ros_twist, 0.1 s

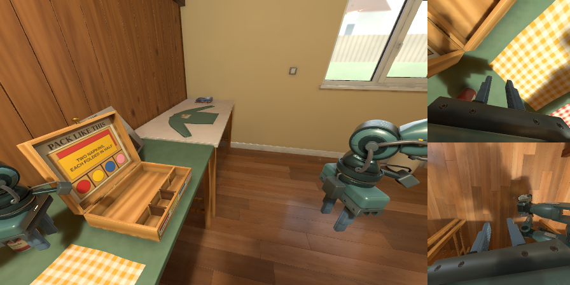R 358 -300 173, -1 1 -100, -100 0 1, 36. L 382 423 98, 4 1 -100, -95 -31 -4, 31. Base. Camera 121 -4 507, 88 -3 -46, -4 -100 0

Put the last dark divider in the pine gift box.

right_twist: {linear: {x: 0.000, y: 0.000, z: 0.000}, angular: {x: 0.00, y: 0.00, z: 0.00}}
right_gripper: {position: 0.036}
left_twist: {linear: {x: -0.133, y: 0.185, z: 0.000}, angular: {x: 0.05, y: -0.02, z: 0.47}}
left_gripper: {position: 0.031}
cmd_vel: {linear: {x: 0.000, y: 0.000}, angular: {z: 0.00}}
